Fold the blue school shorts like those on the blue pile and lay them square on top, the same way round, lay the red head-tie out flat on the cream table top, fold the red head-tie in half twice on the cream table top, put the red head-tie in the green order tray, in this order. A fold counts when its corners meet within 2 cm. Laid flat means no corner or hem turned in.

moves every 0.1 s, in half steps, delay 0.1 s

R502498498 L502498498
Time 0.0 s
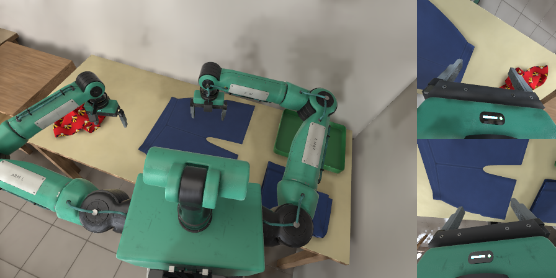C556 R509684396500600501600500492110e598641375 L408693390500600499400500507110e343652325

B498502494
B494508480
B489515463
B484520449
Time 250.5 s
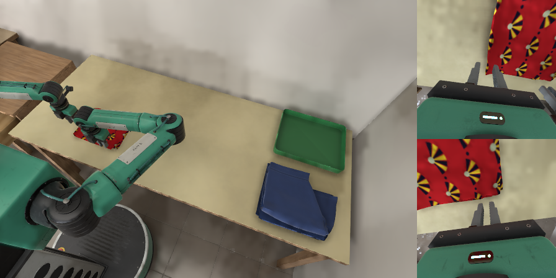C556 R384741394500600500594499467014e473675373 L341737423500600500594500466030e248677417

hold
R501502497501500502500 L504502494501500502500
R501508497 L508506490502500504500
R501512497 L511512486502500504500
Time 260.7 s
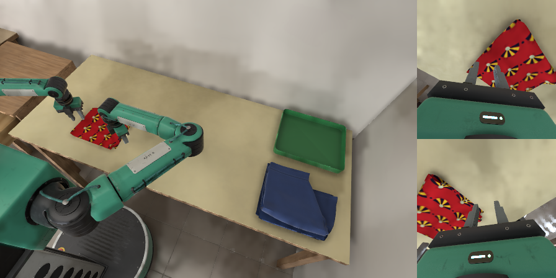C556 R409734401500600500556500417036e490670359 L345736430500600500597500525036e252679420

R489498543502536499500 L517496523500464500500e523498511
R488500541500534500500 L516498521502464499500
R488500541501534502500 L515500519502466499500
R490500540503534501500 L514500520500466500500
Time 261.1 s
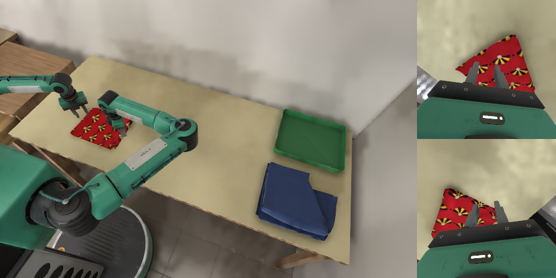C556 R406734410500600499533499406036e485670364 L349735436500600500587500550036e256679422

R489502538502534499500 L514500520500464500500
R491504537502534499500 L515500519500464500500
R491504537502532499500 L515502519500466500500
R491506537500532500500 L516502521500466500500
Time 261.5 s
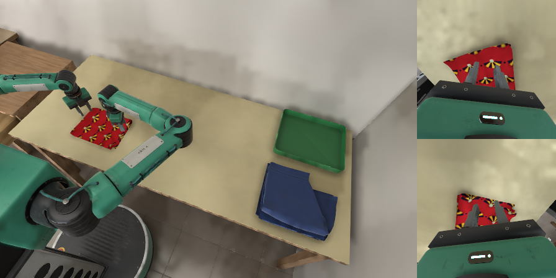C556 R404735419500600500507500400036e480672368 L352736440500600500570500571036e260680423

R490506535500534500500 L517504518500466500500
R492508535502534499500 L515506519500466500500
R494508529502530499500 L515506517501468502500
R494508525500524500500 L513506514503472501500e519502507
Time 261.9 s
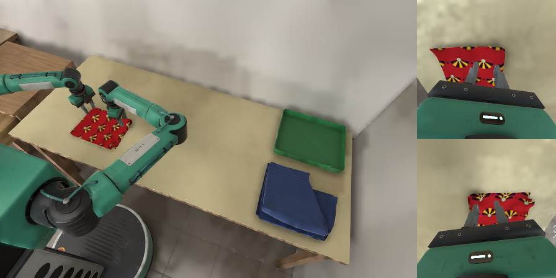C556 R402737428500600500482500402036e475673372 L355737445500600499550501587036e264682424

R496506520501518502500 L509504509502480499500e513500505
R499504512503514501500 L505502506500486500500
R499500503502508499500 L503500503
R500498500
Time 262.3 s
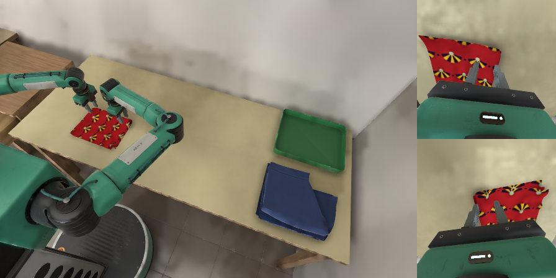C556 R401738433499600500467500406036e472675374 L357738448499600500535500594036e266682425

hold
hold
R501504497 L501504497
R500510496 L501510497
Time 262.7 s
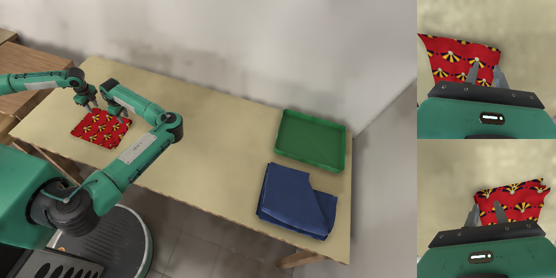C556 R401738433500600500466500406036e472675374 L357738448499600500534500594036e267682425

R500520496 L499518498
R500524496 L499524498
R499526494 L499526498501500497500
R499526494 L498526496
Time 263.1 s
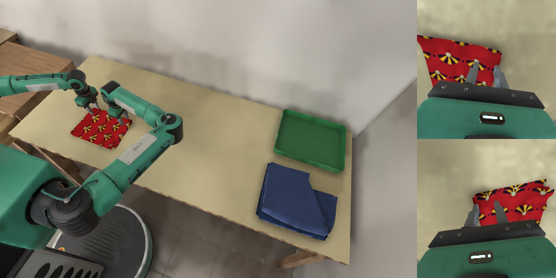C556 R401742433500600500466500406036e471677374 L357742448499600500534500594036e267684425

R500524496 L497524497
R502520495 L499520498
R502514495 L501514497
R500508496 L501508497
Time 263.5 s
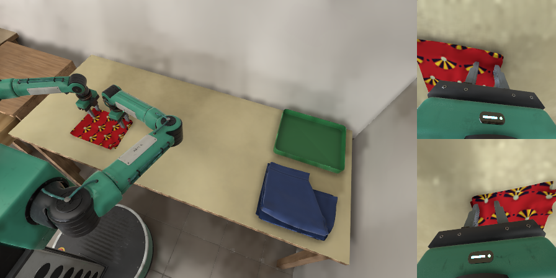C556 R401748432500600500466500406036e471680373 L357748448501600500534500594036e266687424

R499504498 L499504498
hold
R501498497
hold
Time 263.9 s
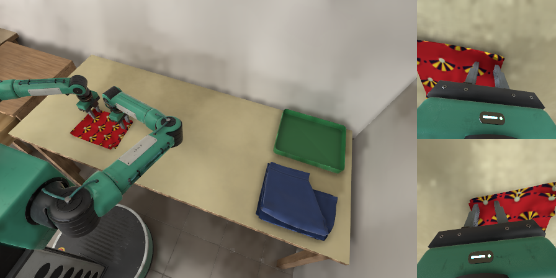C556 R401749432500600500466500406036e471680373 L357750448501600500534500594036e266687424

R501498497
R501500497 L501500497
R501504497 L501504497
R501506497 L501506497
R499506498 L501506497
hold
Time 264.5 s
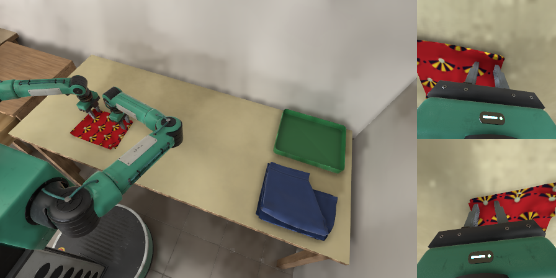C556 R401750432500600500466500406036e471681373 L357750448501600500534500594036e266688424

R501508497
hold
hold
R501506497500500500492 L499506498500500500492
hold
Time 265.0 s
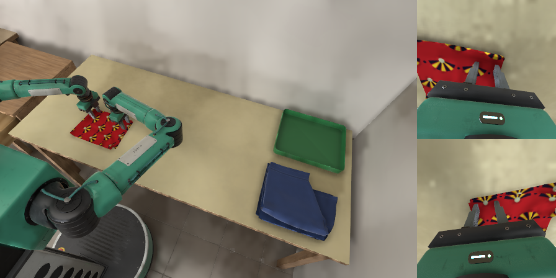C556 R401750432500600501466501406036e471681373 L357750448500600500534500594032e266688424

L499506498500498500492
R501504497498500501492
L499504498500500500492
R501506497500500500492
